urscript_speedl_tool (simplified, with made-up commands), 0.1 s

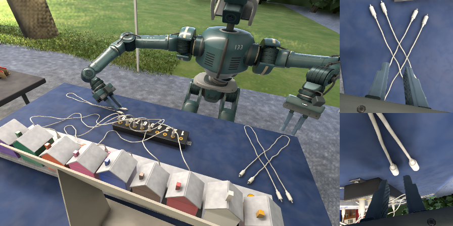R -234 558 743, 67 69 -27, 37 0 93, 24. L 479 426 484, -21 93 -29, -81 0 59, 24. Base. Camera 597, 4 62 79, 100 -7 0

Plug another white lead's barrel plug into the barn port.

right: speedl(in_tool([0.028, -0.006, 0.040, 0.00, 0.00, 0.00]), a=5)
right: rq_move(200)
left: speedl(in_tool([0.000, 0.000, 0.000, 0.00, 0.00, 0.00]), a=5)
left: rq_move(199)
set_base([0.000, 0.000, 0.00])
